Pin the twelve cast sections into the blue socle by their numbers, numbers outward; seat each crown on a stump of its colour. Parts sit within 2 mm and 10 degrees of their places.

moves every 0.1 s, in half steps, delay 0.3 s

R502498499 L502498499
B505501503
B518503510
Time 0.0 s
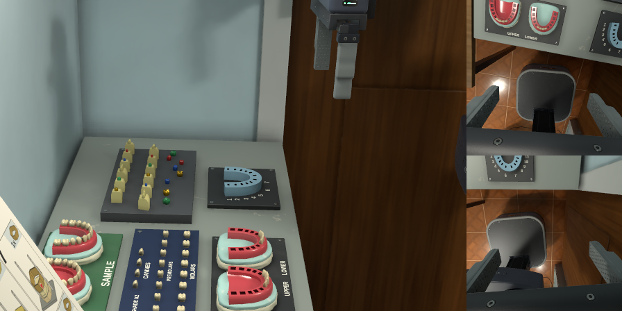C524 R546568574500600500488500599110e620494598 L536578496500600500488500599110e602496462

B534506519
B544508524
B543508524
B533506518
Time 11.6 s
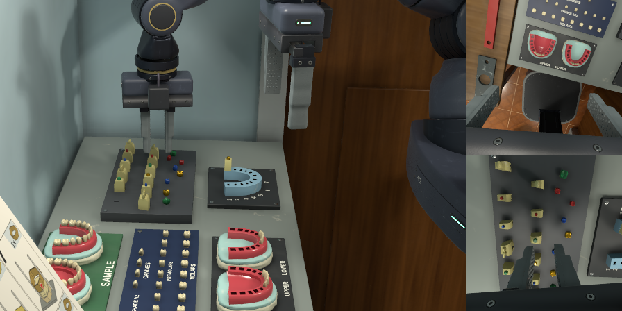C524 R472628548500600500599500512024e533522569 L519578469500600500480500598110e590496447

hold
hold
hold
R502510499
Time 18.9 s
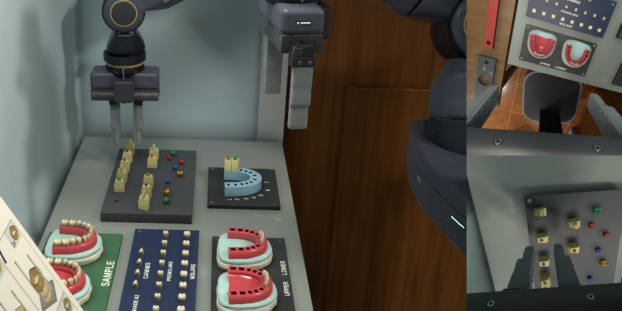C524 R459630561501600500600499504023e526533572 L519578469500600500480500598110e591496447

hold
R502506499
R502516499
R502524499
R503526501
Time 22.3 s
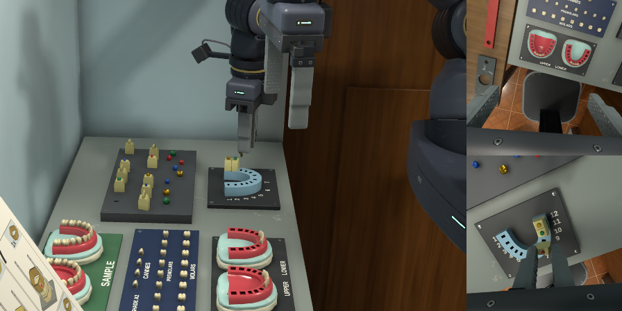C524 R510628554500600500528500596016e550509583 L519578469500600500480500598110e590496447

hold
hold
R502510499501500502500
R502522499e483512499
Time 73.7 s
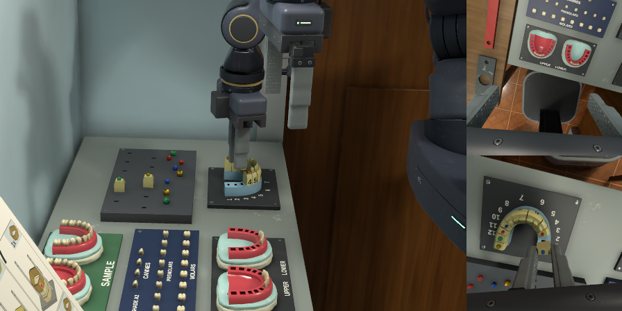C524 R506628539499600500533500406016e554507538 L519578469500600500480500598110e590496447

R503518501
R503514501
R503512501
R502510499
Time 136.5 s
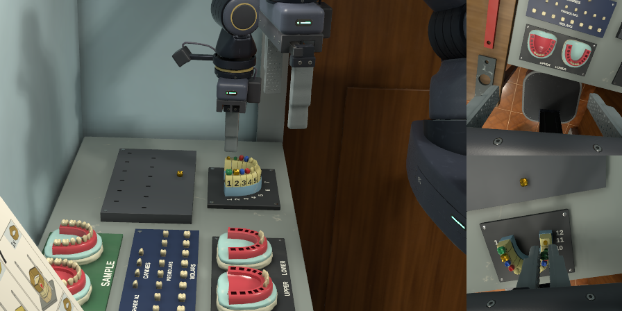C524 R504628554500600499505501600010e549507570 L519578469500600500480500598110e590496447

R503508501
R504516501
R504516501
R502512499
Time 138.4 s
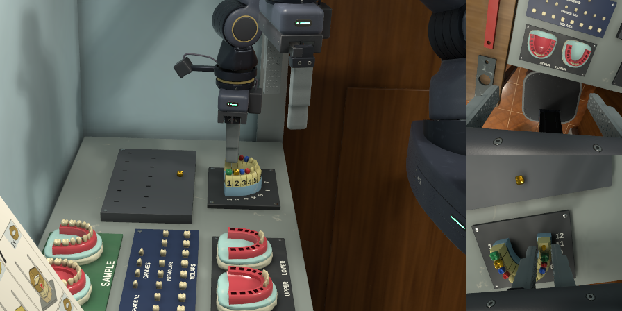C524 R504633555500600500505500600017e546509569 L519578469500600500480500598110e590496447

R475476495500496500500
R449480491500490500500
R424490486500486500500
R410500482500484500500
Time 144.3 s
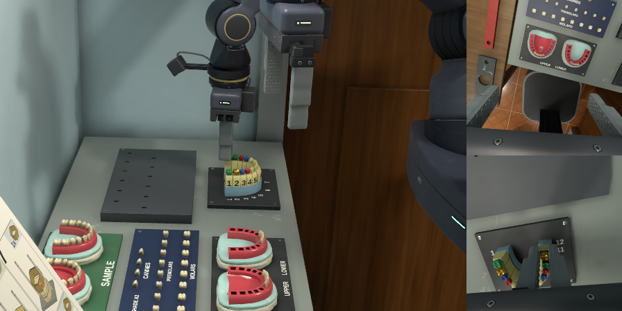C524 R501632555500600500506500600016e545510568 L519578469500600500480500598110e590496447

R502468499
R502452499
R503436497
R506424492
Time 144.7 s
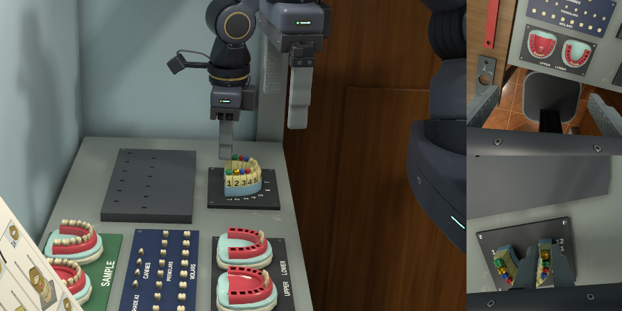C524 R501631555500600500506500600016e546509569 L519578469500600500480500598110e590496447

R510432480500500500540
R518454469500500500540
R519476467500500500540
R515490474500500500540
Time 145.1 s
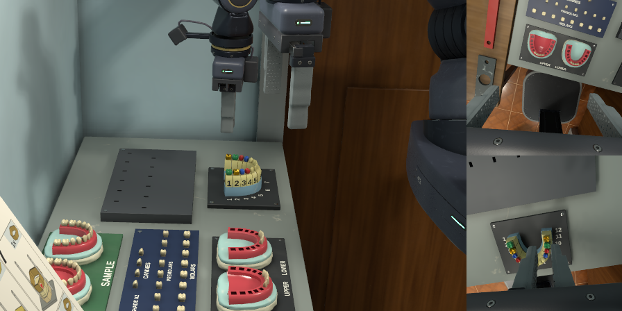C524 R502617553500600500506500600016e554504571 L519578469500600500480500598110e590496447

R510498484
R506500494
hold
hold
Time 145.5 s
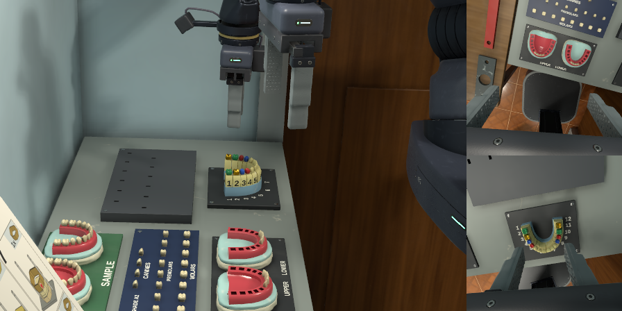C524 R505612547500600500506500600056e558501570 L519578469500600500480500598110e590496447

hold
hold
hold
hold
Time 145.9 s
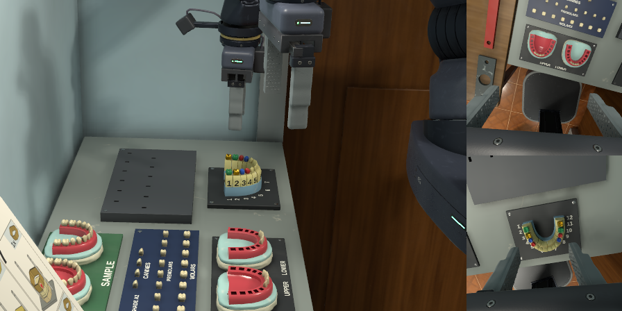C524 R505613547500600500506500600060e559500569 L519578469500600500480500598110e590496447

hold
hold
hold
hold
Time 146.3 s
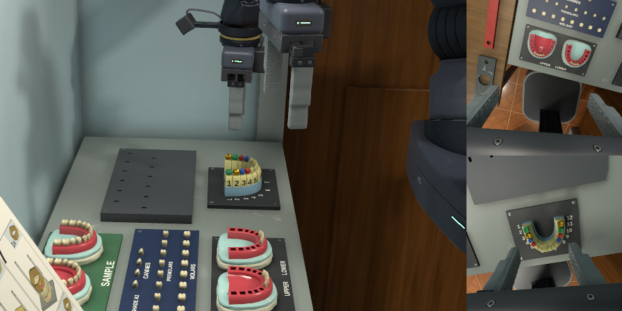C524 R505613547500600500506500600060e559500569 L519578469500600500480500598110e590496447

done
